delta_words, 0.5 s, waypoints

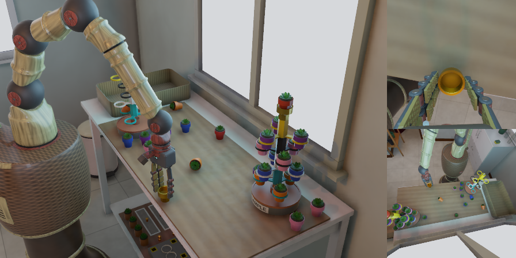R -122 933 1180, 0 100 0, 69 0 -73, 51. Base. Camera 992, -1 50 87, 100 2 0

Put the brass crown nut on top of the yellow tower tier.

R left 16 up 94 away 99 ccw 14 close 8 B500500500
